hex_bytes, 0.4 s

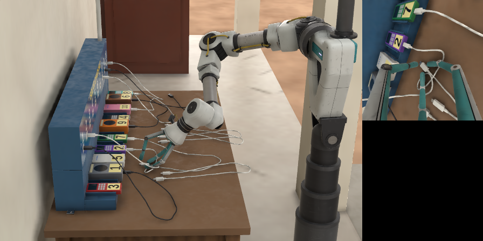R -126 1033 1963, -66 74 11, 73 67 -12, 28, tips 0 -21 199, 18 10 200, -18 10 199. Base. Camera 1052, 0 40 91, 100 0 0

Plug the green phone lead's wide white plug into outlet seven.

80680C81380280E804D608008008007F480B7FD802811805800800800
